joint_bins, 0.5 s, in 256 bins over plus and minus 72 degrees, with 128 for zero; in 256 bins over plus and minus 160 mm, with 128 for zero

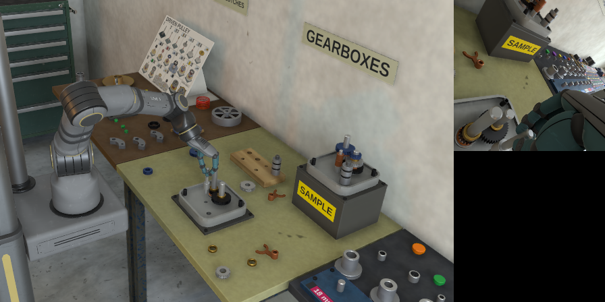R joints 103 36 104 130 -79 66 100, 404 -141 135, 1 0 -100, 50 -86 0, 2, tips 13 32 104, 20 48 105, 5 45 105. Torso joints 538. Base. Camera -259 -1198 947, 49 71 -51, 84 -54 6

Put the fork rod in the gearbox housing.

127 127 126 128 127 127 130 0 128 128 128 128 128 128 128 128 128 128 128 128 128
